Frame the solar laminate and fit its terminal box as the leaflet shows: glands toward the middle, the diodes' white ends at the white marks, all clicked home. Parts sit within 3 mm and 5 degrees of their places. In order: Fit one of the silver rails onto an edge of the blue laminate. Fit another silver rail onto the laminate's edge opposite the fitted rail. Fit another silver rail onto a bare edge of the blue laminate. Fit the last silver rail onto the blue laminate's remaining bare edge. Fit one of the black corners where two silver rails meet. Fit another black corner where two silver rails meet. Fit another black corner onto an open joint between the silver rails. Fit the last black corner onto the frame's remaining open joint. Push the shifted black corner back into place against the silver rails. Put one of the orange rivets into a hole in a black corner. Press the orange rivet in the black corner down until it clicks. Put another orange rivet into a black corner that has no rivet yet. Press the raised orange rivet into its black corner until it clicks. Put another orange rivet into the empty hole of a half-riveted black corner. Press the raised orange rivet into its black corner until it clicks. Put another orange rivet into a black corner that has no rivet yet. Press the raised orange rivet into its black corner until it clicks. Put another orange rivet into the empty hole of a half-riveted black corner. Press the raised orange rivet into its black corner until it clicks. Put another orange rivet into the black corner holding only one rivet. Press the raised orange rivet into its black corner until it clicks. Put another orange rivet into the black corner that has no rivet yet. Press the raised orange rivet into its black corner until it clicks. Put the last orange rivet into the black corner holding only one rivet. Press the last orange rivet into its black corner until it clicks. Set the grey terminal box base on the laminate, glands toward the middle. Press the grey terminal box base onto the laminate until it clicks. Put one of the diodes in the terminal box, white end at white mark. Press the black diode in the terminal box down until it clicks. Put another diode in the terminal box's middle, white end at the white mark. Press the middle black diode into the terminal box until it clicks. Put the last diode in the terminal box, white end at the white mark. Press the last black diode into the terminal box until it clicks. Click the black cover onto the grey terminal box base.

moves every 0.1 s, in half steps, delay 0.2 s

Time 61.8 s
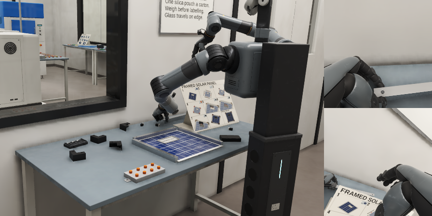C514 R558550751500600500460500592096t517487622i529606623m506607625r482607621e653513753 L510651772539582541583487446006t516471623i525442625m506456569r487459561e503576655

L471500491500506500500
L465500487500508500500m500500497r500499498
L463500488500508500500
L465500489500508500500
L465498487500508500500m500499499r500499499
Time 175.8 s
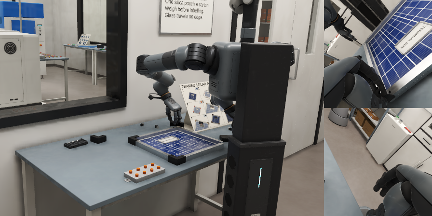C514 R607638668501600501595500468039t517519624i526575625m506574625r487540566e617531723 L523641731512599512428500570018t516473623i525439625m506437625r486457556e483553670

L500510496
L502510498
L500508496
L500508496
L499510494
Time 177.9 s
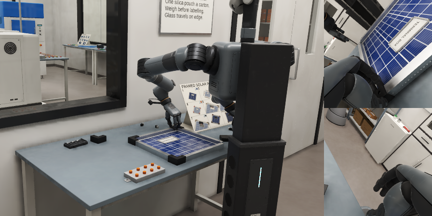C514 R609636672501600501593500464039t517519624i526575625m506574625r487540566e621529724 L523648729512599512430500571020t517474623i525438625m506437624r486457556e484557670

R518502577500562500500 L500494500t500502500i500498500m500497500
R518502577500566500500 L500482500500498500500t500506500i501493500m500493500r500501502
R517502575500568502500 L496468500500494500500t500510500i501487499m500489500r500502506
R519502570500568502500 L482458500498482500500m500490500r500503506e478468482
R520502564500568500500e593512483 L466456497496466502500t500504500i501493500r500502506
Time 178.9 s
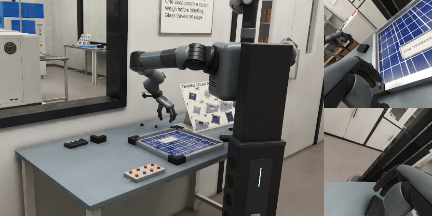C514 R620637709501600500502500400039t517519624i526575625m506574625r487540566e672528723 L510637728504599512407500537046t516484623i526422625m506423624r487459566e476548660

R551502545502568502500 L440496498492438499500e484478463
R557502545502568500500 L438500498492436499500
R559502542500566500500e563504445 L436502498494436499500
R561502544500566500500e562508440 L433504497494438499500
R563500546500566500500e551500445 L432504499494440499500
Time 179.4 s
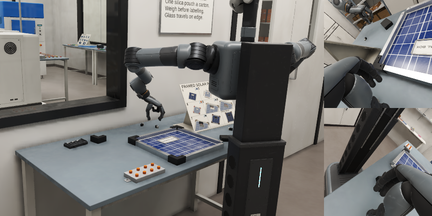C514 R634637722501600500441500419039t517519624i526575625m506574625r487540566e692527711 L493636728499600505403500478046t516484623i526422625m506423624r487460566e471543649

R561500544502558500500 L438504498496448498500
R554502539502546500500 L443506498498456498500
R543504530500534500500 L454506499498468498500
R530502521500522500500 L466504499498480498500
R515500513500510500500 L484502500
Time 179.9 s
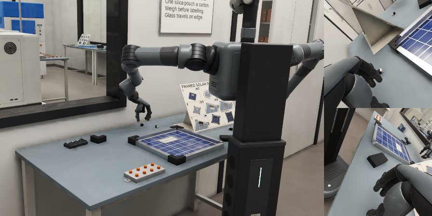C514 R649638733501600500409500459039t517519624i526575625m506574625r487540566e704528698 L476637727499600501425500434046t516484623i526422625m506423624r487460566e468540641

L496500500500498500500
hold
L500500500
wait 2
B501500504
B502500516
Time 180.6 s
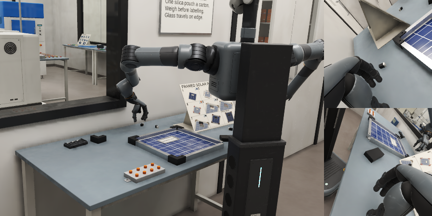C514 R652638735501600499406500466039t517519624i526575625m506574625r487540566e705528696 L473638727500600500429500430046t516484623i526422625m506423624r487460566e468540641

B504500534
R496500500 L498500498 B506500552
L494502497500498500500 B508500564
B508501569
R498500500 B508501569
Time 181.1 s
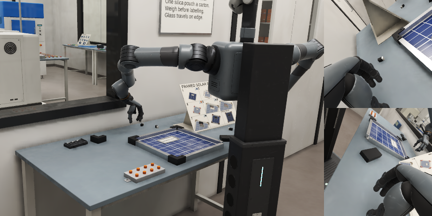C514 R642638741500600499409500458039t517519624i526575625m506574625r487540566e698528707 L464637717499600500435499424046t516484623i526422625m506423624r487460566e466540631

B508501563
B507500553
B505500538
L502498502 B503500522
R504500500 L504498502 B498500506
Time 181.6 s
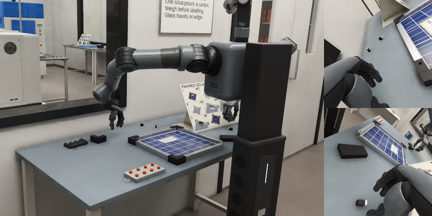C514 R610638751501600499422500438039t517519624i526575625m506574625r487540566e673528732 L443638686500600499456499410046t516484623i526422625m506423624r487460566e466540603

R506500499 L504498504 B486500498
B470500495
B456500495
L505492487502502502500 B448500495
L503494492 B444500495
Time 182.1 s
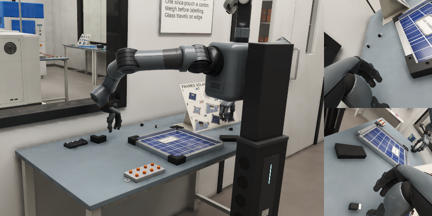C514 R608639749501600499424500435039t517519624i526575625m506574625r487540566e672528730 L444639678500600499459499409046t516484623i526422625m506423624r487460566e470540594

B448500495
B457500495
B471500497
R497502506500500500500 B486500499
hold
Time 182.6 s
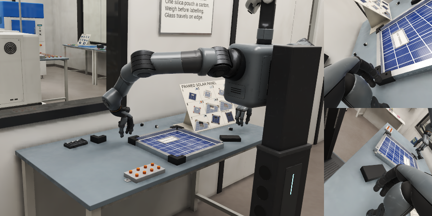C514 R627637724500600500423500436039t517519624i526575625m506574625r487540566e689528707 L461637656499600500456500410046t516484623i526422625m506423624r487460566e485540574

hold
hold
hold
hold
hold
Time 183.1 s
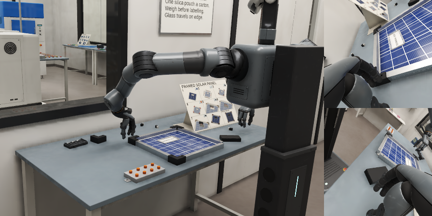C514 R628638723501600500423500437039t517519624i526575625m506574625r487540566e692528703 L462638655500600500456499410046t516484623i526422625m506423624r487460566e487540572

hold
R498502502
hold
L500498500
L498484500500498500500
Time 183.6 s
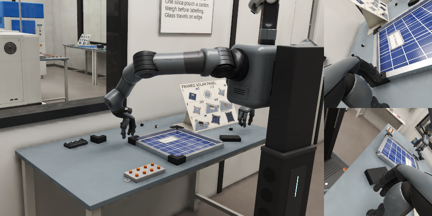C514 R629638722501600500423500436039t517519624i526575625m506574625r487540566e692528703 L463638655499600500456500410046t516484623i526422625m506423624r487460566e487540572

L492472505500494500500
L475468515500482500500
L458470526500466500500
L447478533500450500500
L441488536500440500500
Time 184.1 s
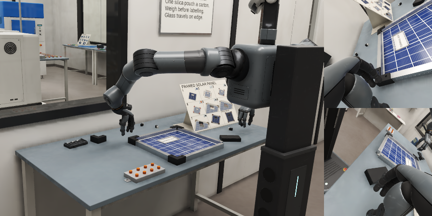C514 R629638722500600500423500436039t517519624i526575625m506574625r487540566e692528703 L460633656499600500462500408046t516484623i526422625m506423624r487460566e487538571

Re500498500 L441494534500436500500e497480530
L443498534500436502500
L449502533500440502500
L455504529502446502500
L457506528502450502500e498516524
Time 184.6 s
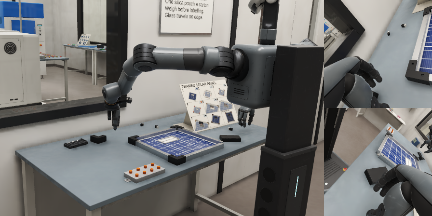C514 R628638722500600500423500436039t517519624i526575625m506574625r487540566e692528704 L445630665500600499515499401046t516484623i526422625m506423624r487460566e486534578

L453512531502446502500
L447524529500440500500
L454536527500444502500
L468546519500456502500
L483544510500470502500
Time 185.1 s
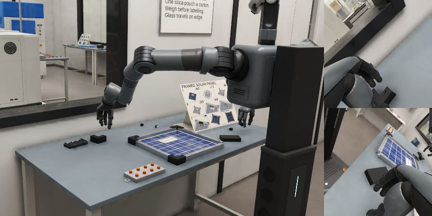C514 R629638722500600500423500436039t517519624i526575625m506574625r487540566e692528703 L432632673500600500561500421046t516484623i526422625m506423624r487460566e486539587

L492534505500482502500
L498518500
hold
L500500500
hold
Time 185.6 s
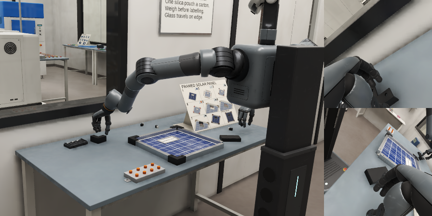C514 R629638722500600500423500436039t517519624i526575625m506574625r487540566e692528703 L428642676499600500579500439046t516484623i526422625m506423624r487460566e488549593

L500502500t500496500i500504500m500503500
L500508498500498500500t500495500i500505500m500505500
L502514498t500495500i499506500
L502522498t500496500i499506500m500504500
L500526500t500496500i499506500m500504500
L500522500t500496500i499506500m500504500
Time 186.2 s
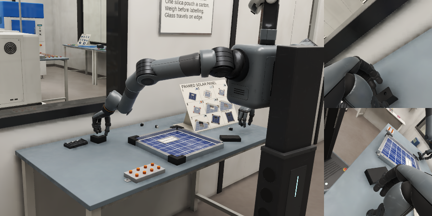C514 R629638722500600500423500436039t517519624i526575625m506574625r487540566e692528703 L428643676499600500579500439037t516480623i526427625m506427624r487460566e488551593

L500514500t500496500i499506500m500504500
Lt500496500i499506500m500504500
L502502500t500496500i499506500m500504500
Lt500499500m500504500
Lt501501500i500501499m500504500
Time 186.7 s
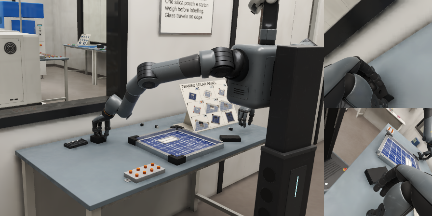C514 R629638722500600500423500436039t517519624i526575625m506574625r487540566e692528703 L428648676499600500579500439024t516474624i525436625m506433624r487460566e489554595

Lm500505500
L500500500m500505500
Lt500495499i500503499m500500499
Lt500488498i500505499m500502499r500500498
Lt501483496i499508498m500504498r500500497
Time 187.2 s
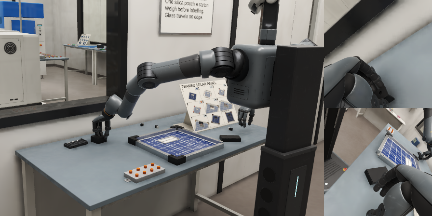C514 R629638722500600500423500436039t517519624i526575625m506574625r487540566e692528703 L428648676499600500579500439021t517476624i525438624m506439625r487460566e489554595

Lt502483495m500507497r500500497
L500496500i499510497m500508497r500500497
L502480500500502500500t502484496r500500497
L504460500500510500500r500500497e491462487
L514438499500526500500r500500497
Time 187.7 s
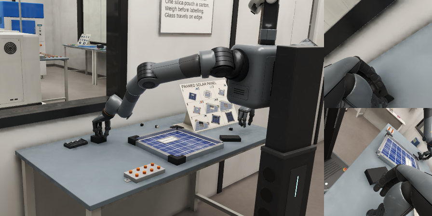C514 R629638722500600500423500436039t517519624i526575625m506574625r487540566e692528703 L428648676499600500579500439018t517473623i525438625m506438624r487460563e489554595

L530426501500540498500
L552430501500554498500r500499498
L572442501500562500500
L582462500500564500500
L584476500500564498500r500499499
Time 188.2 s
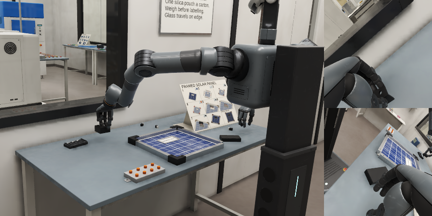C514 R629638722501600500423500436039t517519624i526575625m506574625r487540566e692528704 L434633676499600500559500419018t516473623i525439625m506438624r487460559e486540588

L585486502498566498500
L587490503498568500500
L587492501500572498500r500499499
L584494500500572498500
L583494502500572498500
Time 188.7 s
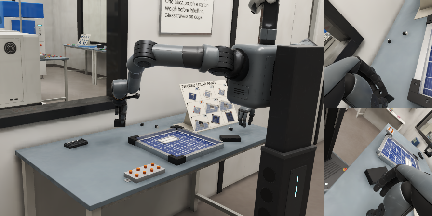C514 R629638722501600500423500436039t517519624i526575625m506574625r487540566e692528704 L456626676499600499503500400018t516473624i525439625m506438624r487458557e486532582

L581496502500572498500
L579498502500572498500
L577498502498572498500
L577498502498572498500e502516542
L577498502500572498500
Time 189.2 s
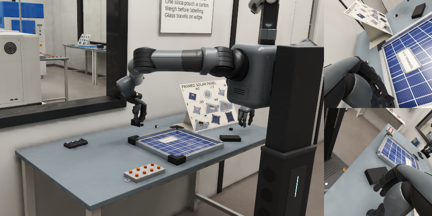C514 R629638722500600500423500436039t517519624i526575625m506574625r487540566e692528704 L478625677499600500441500419018t516473624i525439625m506438624r486457556e486538583

L573498503500572500500
L574500501500572500500
L572500501498570500500e509512553
L572500501498570500500e512506557
L572498501500570500500
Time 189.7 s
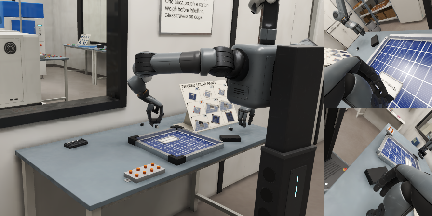C514 R629638722501600500423500436039t517519624i526575625m506574625r487540566e692528704 L498625677499600500404499473018t516473624i525439625m506438624r486457556e487543594

L572498501500570498500
L572500501498570500500
L572500501498570500500e526508564
L574502501500570500500e528504560
L574502501500570500500e532506561
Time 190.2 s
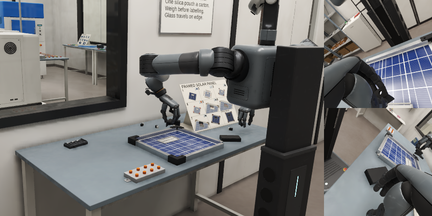C514 R629638722501600500423500436039t517519624i526575625m506574625r487540566e692528703 L517625678500600500408500538018t516473624i525439625m506438624r486457556e491546609

L578502500500570500500e537500565
L578500500500570500500e538494561
L576500500500570500500e542496558
L578502500500568500500e548500560
L582502500500568500500
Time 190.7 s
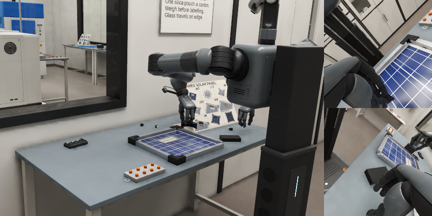C514 R629638722501600500423500436039t517519624i526575625m506574625r487540566e692528704 L538625678500600500451500587018t516473624i525439625m506438624r486457556e500546625

L584504500500568500500
L587506501500568500500
L589508501500568500500e572502553
L591514501500566500500e580494552
L590522499502564500500e583502546
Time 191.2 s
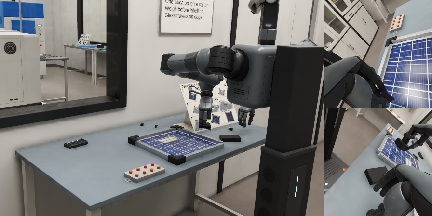C514 R629638722501600500423500436039t517519624i526575625m506574625r487540566e692528704 L560626678500600500514500599018t516473624i525439625m506438624r486457556e515547640

L578538500502558500500e576516533
L558550500502548500500e564522522
L534550499500534500500
L514542499500520500500
L504526500
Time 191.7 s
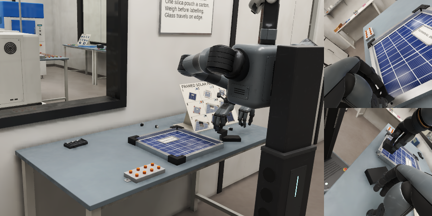C514 R629638722500600500423500436039t517519624i526575625m506574625r487540566e692528704 L582634679499600500564500576018t516473624i525439625m506438624r486457556e535550651

L500508500502502498500
hold
hold
hold
L498502498500502500500
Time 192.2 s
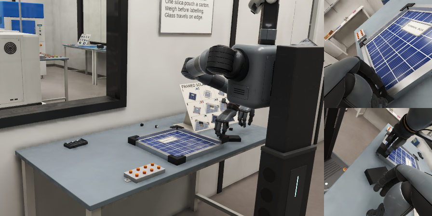C514 R629638722500600500423500436039t517519624i526575625m506574625r487540566e692528704 L584640679500600500571500570018t516473624i525439625m506438624r486457556e539552651

L498506496
L498508496500502500500
L498510498
L498510500
L496510500
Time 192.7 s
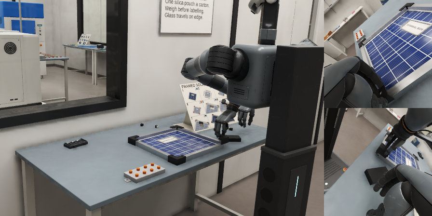C514 R629638722500600500423500436039t517519624i526575625m506574625r487540566e692528704 L583641678500600500572500569018t516473624i525439625m506438624r486457556e539553651

L496510498
L496508498
L496508500
L496510500
L498510500
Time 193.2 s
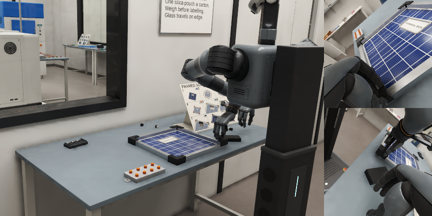C514 R629638722500600500423500436039t517519624i526575625m506574625r487540566e692528704 L582644678500600500572500569018t516473624i525439625m506439624r486457556e539554651

L498510500
L498510500
L500510500
L500508500
hold
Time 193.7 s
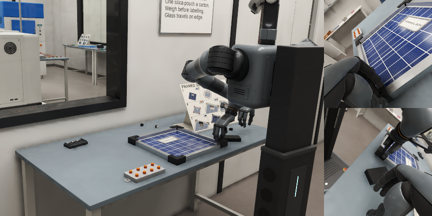C514 R629638722500600500423500436039t517519624i526575625m506574625r487540566e692528704 L582647678500600500572500569018t516473624i525439625m506439624r486457556e539556651

hold
Lt502487497i499508497m500505498
L498502500t501495499i500503499m500502499
Lt500501500i500499500m500499500
L498500500t500501500
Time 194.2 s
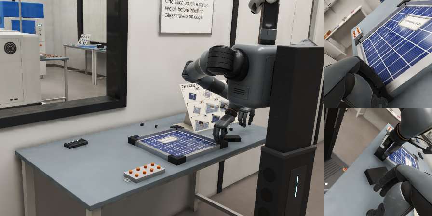C514 R629638722500600500423500436039t517519624i526575625m506574625r487540566e692528704 L582648678500600500572500569018t517474624i525439625m506439624r486457556e540556650

L498498500t500501500i500498500m500498500
L500494500t500502500i500498500m500497500
L500480498t500504500i501494500m500494500r500500501
L495462494t500509500i501488500m500488500r500501505
L482446482500498500500t500513500i502484500m500485500
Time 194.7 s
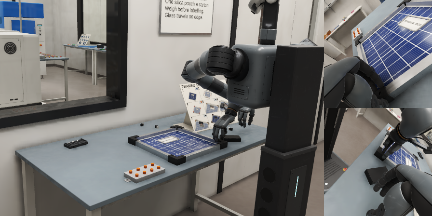C514 R629638722500600500423500436039t517519624i526575625m506574625r487540566e692528704 L582647678500600500572500569025t516477624i525436625m506436624r486457557e539556650

L465438467500496500500i501486500m500487500r500501505
L442446445500492500500t500505500r500501505e425456477
L422460427498490502500r500501504e412454463
L411474414498490500500r500501503
L404484409498488500500
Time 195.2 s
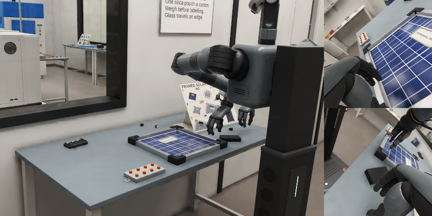C514 R629638722500600500423500436039t517519624i526575625m506574625r487540566e692528704 L572633669500600501570499572055t516490624i527418625m506418624r487459564e526547648

L402492407498488500500r500500501
L402496407498488500500
L404502407498488500500
L404506407498488500500e438466400
L406512409498488502500
